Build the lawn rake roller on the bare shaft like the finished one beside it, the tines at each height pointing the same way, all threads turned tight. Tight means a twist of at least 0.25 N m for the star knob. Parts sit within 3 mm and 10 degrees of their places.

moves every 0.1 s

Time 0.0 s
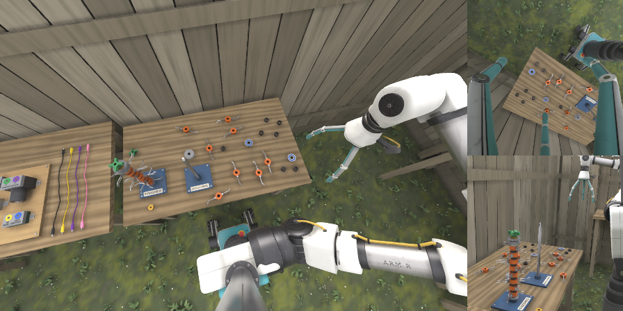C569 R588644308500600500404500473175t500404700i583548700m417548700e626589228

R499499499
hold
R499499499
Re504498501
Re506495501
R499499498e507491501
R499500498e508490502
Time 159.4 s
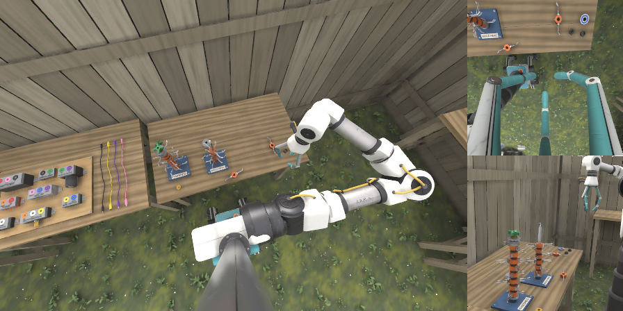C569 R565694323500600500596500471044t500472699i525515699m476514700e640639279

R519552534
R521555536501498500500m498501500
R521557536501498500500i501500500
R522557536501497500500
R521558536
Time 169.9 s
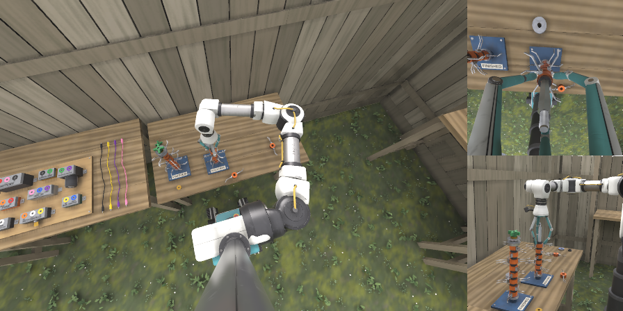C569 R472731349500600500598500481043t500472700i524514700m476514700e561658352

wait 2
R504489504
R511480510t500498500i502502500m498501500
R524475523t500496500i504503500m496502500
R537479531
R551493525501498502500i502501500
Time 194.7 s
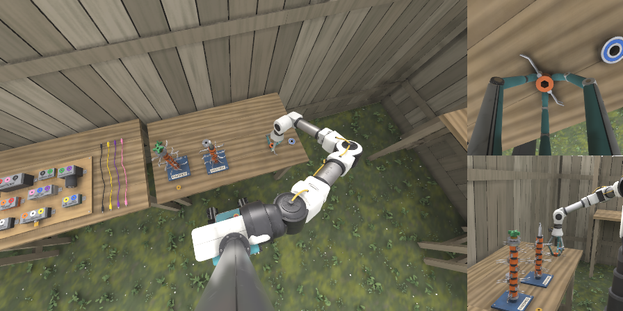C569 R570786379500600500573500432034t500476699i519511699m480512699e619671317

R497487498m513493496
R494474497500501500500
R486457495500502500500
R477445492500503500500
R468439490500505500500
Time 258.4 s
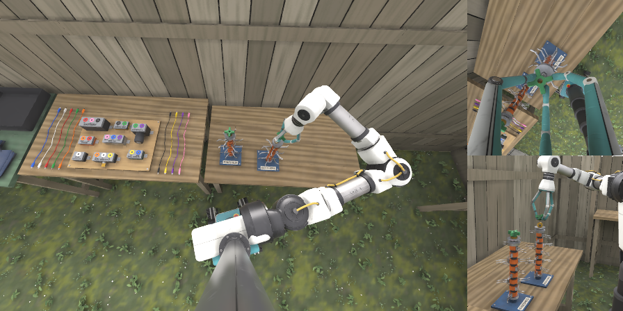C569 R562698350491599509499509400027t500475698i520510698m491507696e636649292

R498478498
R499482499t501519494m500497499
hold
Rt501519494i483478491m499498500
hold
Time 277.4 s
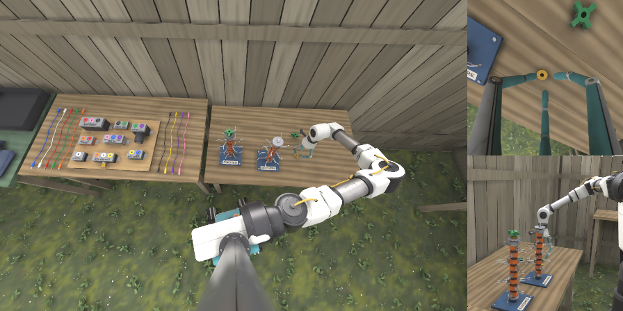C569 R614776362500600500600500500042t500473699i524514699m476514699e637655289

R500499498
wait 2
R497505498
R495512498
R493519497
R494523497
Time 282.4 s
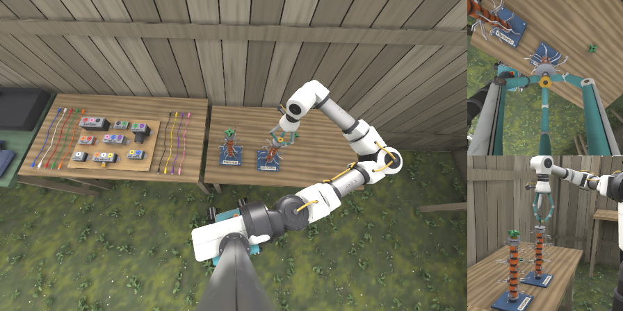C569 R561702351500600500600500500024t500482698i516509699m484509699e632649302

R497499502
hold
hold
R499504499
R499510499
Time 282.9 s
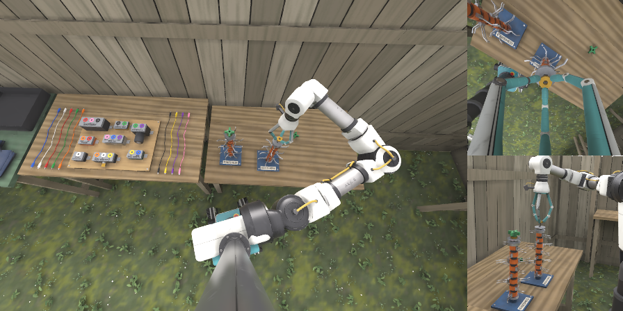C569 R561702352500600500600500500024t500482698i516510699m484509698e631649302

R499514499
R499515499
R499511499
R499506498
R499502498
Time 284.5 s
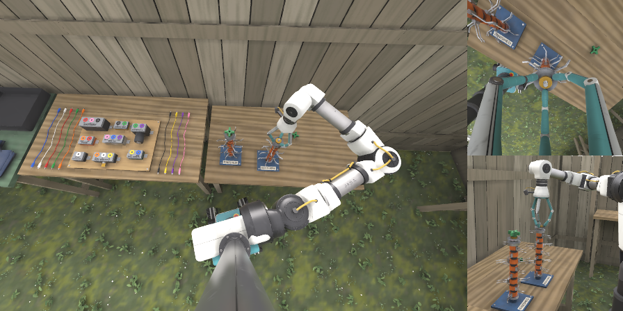C569 R561708352500600500600500500038t500475699i522513699m478512699e632650302

Rm498502501
Ri501500501
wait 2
R502488501
R507478505t500497500i502501500m498501500
R520477517500498500500t500492500i507504500m493504500
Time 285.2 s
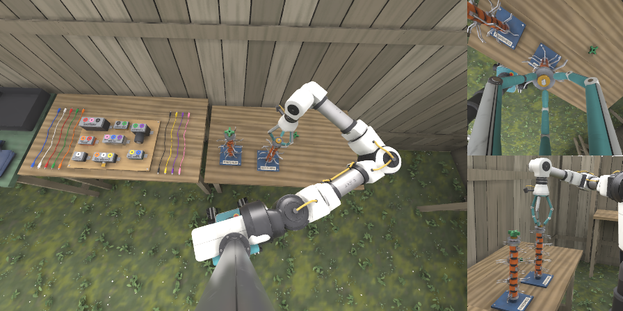C569 R562704353500600500600500500044t500471700i524514700m476514700e632650302

R533485529500496500500t500490500i509505500m491505500
R543501538500494500500
R548516541500493499500
R548527541501493499500
R547534540501492499500
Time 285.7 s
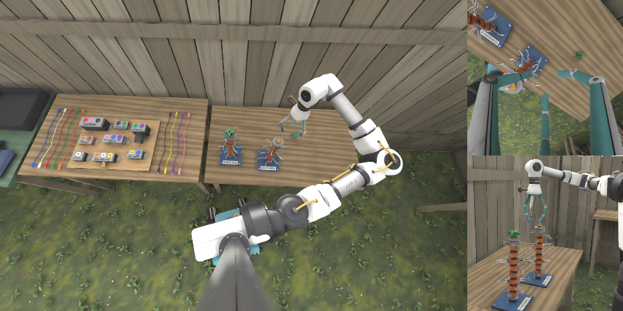C569 R577706366500600499600501508062t500463700i532519700m468519700e633650300

R545539539501492499500e502503498
R544543537501491499500e500503502
R542545536501491499500e498504505
R541548535501491500500e495506510
R539549534501491500500
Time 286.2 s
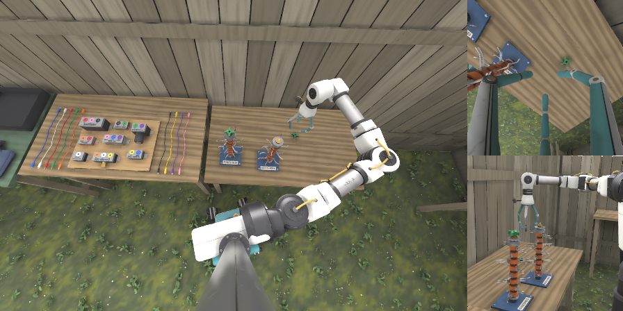C569 R596725383500600499598501521062t500463700i533519700m468519700e632652301

R537552532501491499500
R535554529501491499500
R533557527501491499500
R530559525501491499500
R527561523502492500500
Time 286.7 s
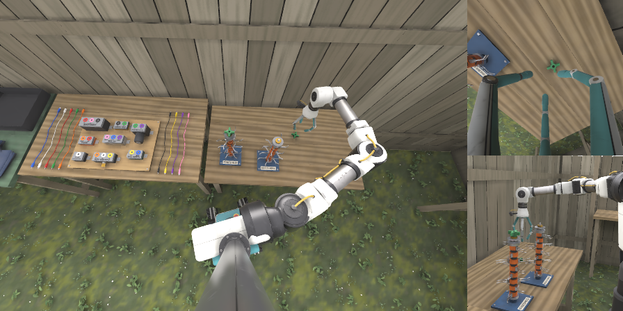C569 R609748395500600499595500533062t500463700i533519700m468519700e627657308

R523564520502492500500
R519564515502493499500
R513558510501495499500
R508547505
R503530502
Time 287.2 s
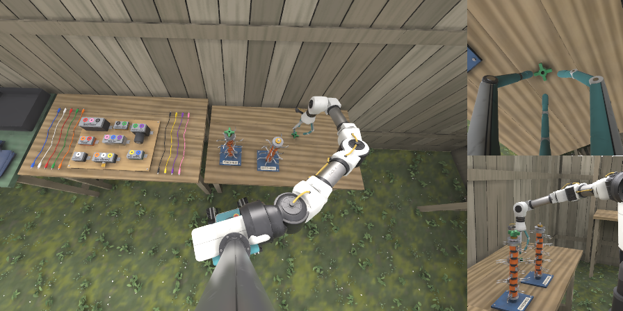C569 R616771400500600499592500539062t500463700i533519700m468519700e620666316

hold
hold
hold
hold
R499504499
R499511499
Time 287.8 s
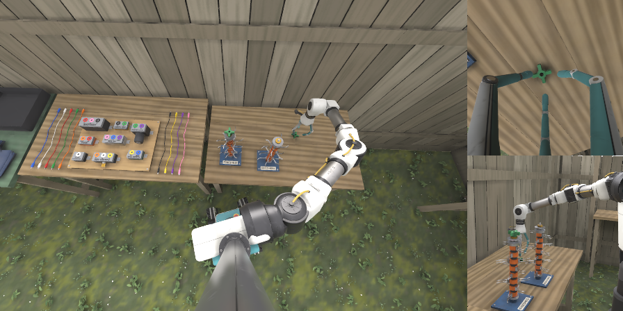C569 R616774401500600500592500540062t500463700i533519700m468519700e619668317

R498519499
R498523499
R498523498
R499520498t500503500i497498500m502498500
R499514498t500508500i492495500m507496500
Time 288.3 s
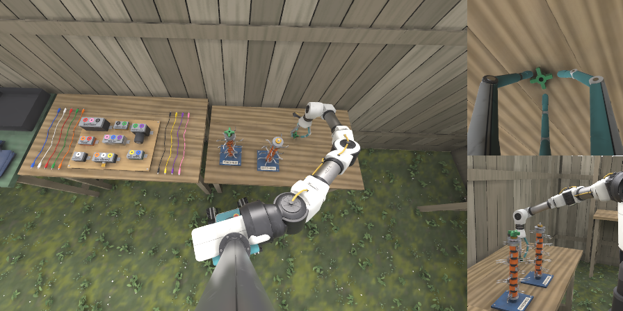C569 R616783401500600500592500540061t500463700i532519700m468519700e617672319

Rt500512500i489494500m510494500
R499502499t500512500i489494500m511494500
Rt500503499i496498499m504498499
Rt500509497i488493496m511493496
Rt500517494i479487491m521488492
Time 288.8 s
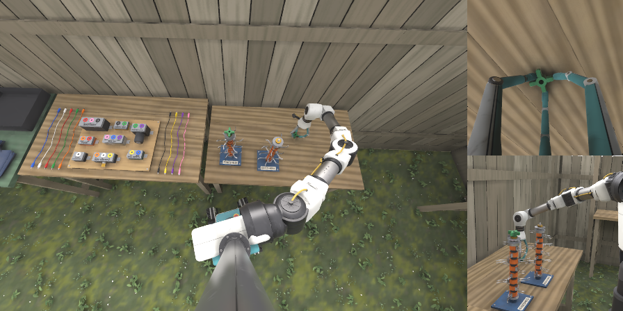C569 R616785401500600500592500540039t500474699i522513699m477513699e616673319

Rt500521494i474484490m525485491
hold
Ri476485491m524484491
hold
hold
R499497498
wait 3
R498486497
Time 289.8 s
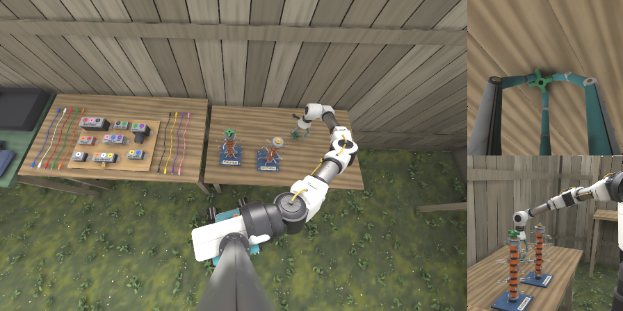C569 R616785401500600500592500540036t500475698i520512699m479513699e616673319

R497473495
R493455491i477485491m523483491e515476490
R488442486
R483435481
R480433476
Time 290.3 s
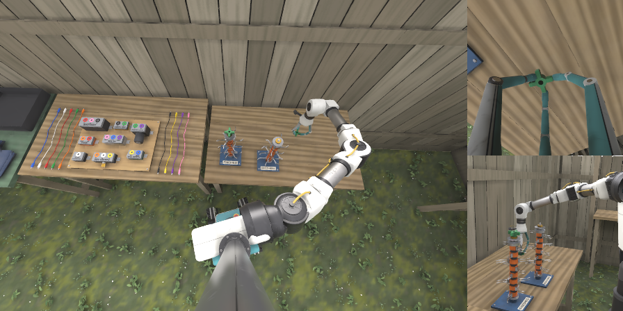C569 R613769398501600501592499540036t500475698i520512698m478513699e623664314

R477434473
R474435471
R472437469
R471438467500499500500
R470439465499498501500
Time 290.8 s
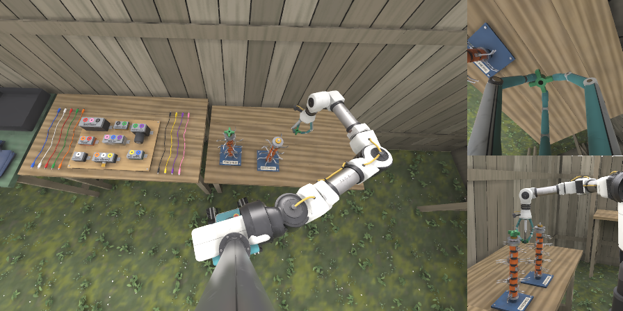C569 R603744387501600501592499540036t500475698i520512698m478513699e631655303

R469440465499497500500
R468442464499497500500
R467444463499496500500
R466445461499496500500
R466447460499496500500
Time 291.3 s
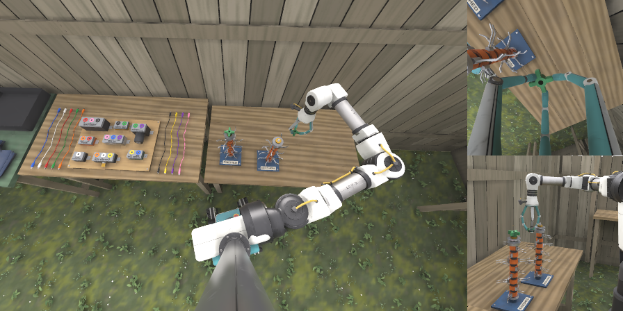C569 R590722373500600501590499544036t500475698i520512698m478513699e634651295

R464448459499496500500
R463450458500496500500i478485492m523482491
R461453456500496500500
R461459455499496500500
R464471459
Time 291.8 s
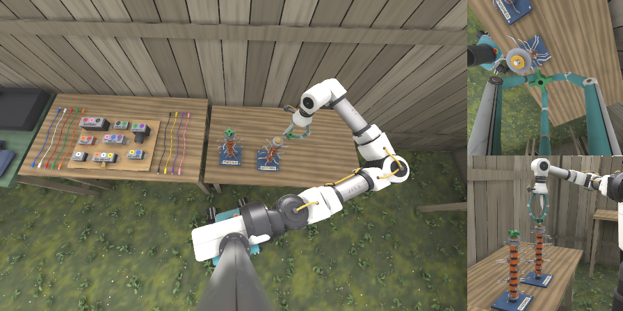C569 R578704359501600501588499548036t500475698i520512699m478512699e635649294

R470483465
R480492477
R489496486
hold
hold
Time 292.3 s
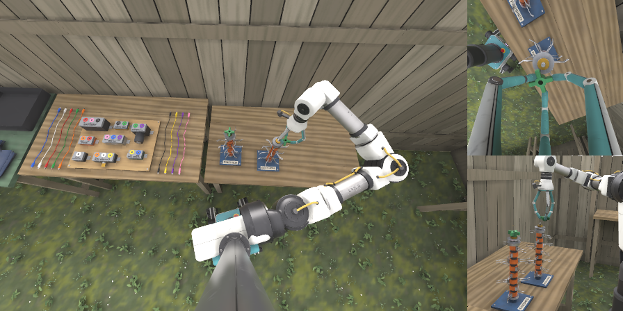C569 R569699349501600500587499550036t500475698i520512699m478512699e635649295

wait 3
R499499499
hold
R499500499i479484492
hold
hold
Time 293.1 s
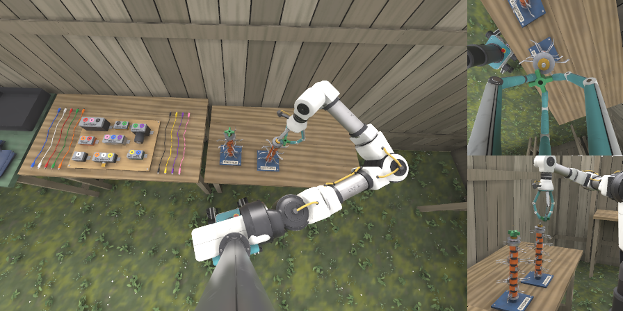C569 R568699348500600500587500550036t500475699i520511699m478512699e635649295

hold
hold
R493499504
R488500509
R483501513
R482501514
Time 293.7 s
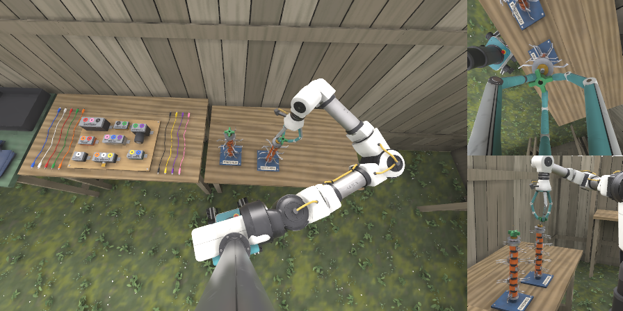C569 R565700351500600500587500550036t500475699i520511699m478512699e633649299

R487500509
R492499504501500500500
hold
hold
hold
R499501499
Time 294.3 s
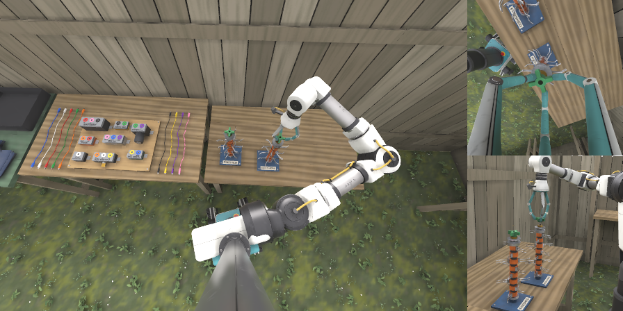C569 R563700353500600500587499550036t500475699i520511699m478512699e631649303

R500504499
R500507499
R500508499
hold
Rt499520494i480485492m523482490
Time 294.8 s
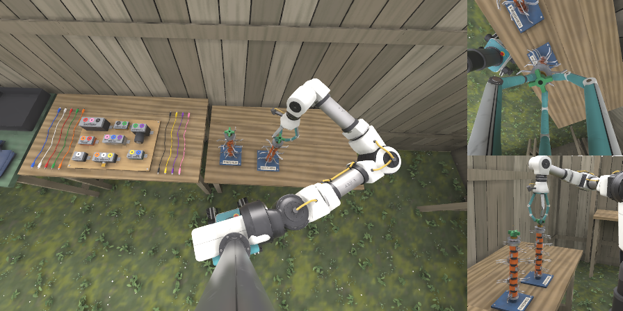C569 R563702354500600500587500550036t500474699i520511699m478512699e632650302

hold
hold
R499499499500508500500
R499499498500515500500
R499499498500522500500
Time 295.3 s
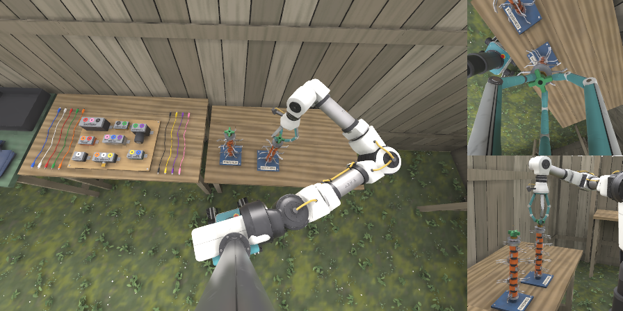C569 R563703353500600500591500542036t500474699i520511699m478512698e632650302

R499499497500524500500
R499499497500526500500
R499499497500526500500
R499499497501526500500e504497494
R499499497501525500500t499515496i485489495m517486494
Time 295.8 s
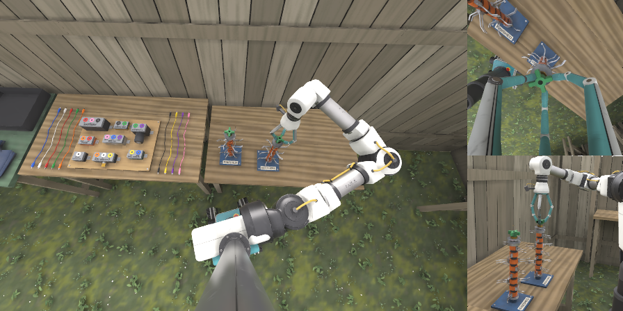C569 R563703353500600500600500509036t500474699i520511699m478512699e632650301

R499499498500518500500t500505499i495496499m506495499
R499499499500511500500t500499500i501500500m499500500
Rt500499500i501501500m499500500
Rt500498500i501501500m499500500
Rt500498500i502501500m498500500
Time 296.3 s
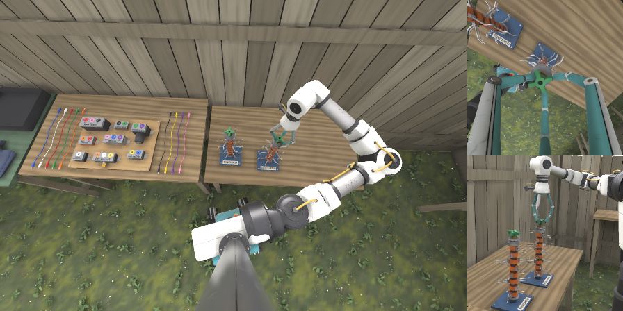C569 R563703353500600500600500497041t500472699i522512699m476513699e632650301

Rt500494500i506503500m495502500
Rt500488500i511506500m490506500
hold
R499499498t500496500m496504500
R500499499
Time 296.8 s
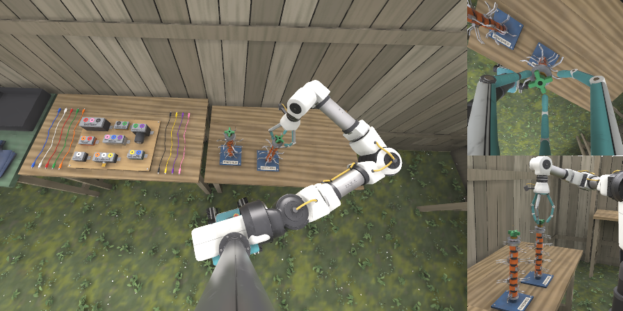C569 R563703353500600500600500497064t500461699i533518699m467519699e632650301

R502499503500499500500
R507499508t500501501
R513499513500498500500
R519499515500497500500
R525499510501496500500
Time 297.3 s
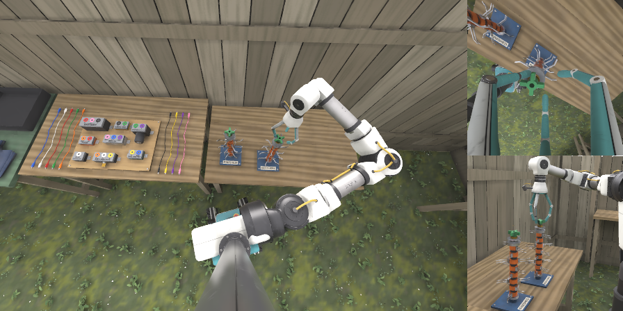C569 R568704357500600500600500499065t500460700i533519699m467520699e633650300

R528499502501496500500
R525499490501496500500t500503499
R520499481500496500500t500504499
R509499474500496500500t500505499
R498499471500496500500
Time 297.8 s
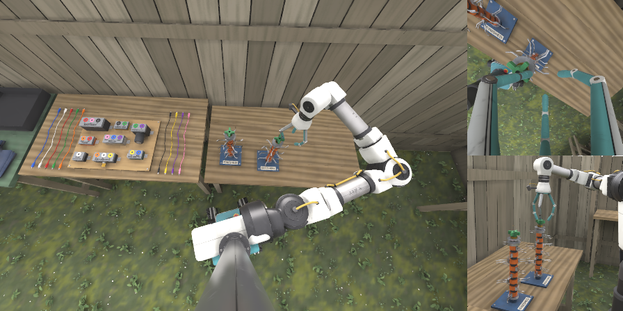C569 R576704354500600500600500504063t500462699i533519699m467520699e636649291

R486499474500496500500
R476499481500495500500
R471499493499495500500t500497500
R470499504500495499500t500496501
R475499516500496500500t500494501
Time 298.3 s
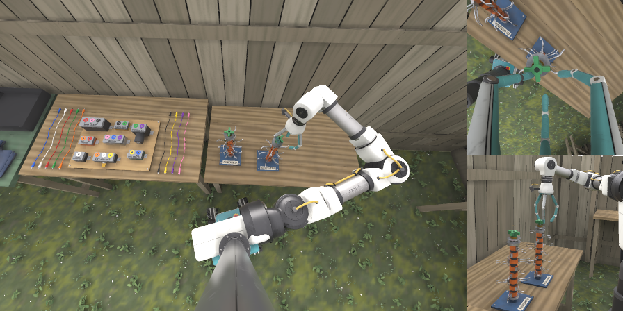C569 R567704349500600500599500511061t500465699i533519699m467520699e635650294

R483499524500496500500t500494501
R495499528500496500500t500495501
R507499527500496500500t500496500
R518499520500496500500
R525499511501497500500t500501500
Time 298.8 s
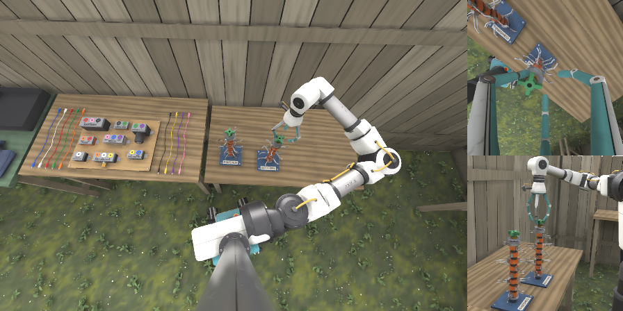C569 R567704358500600500599501516067t500457700i533519699m467520699e632650301

R527499499501497500500t500503500
R525499489501496499500t500505500
R517499479500496499500t500507499
R507499473500496499500t500507499
R495499470499495500500t500504500
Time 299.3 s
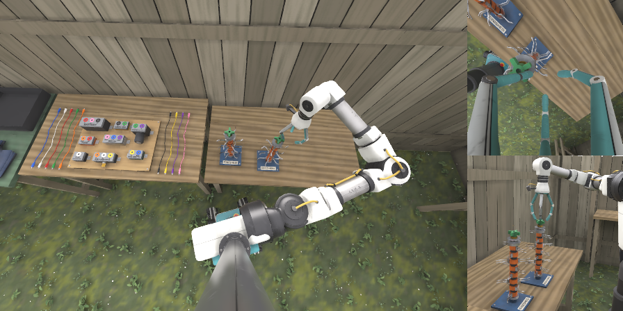C569 R575704354500600500598500521062t500464699i533519699m467520699e636650292

R484499474500495500500
R475499484500495500500t500498500
R470500494500495500500
R471499507500496500500t500494501
R475499517500496500500t500493501
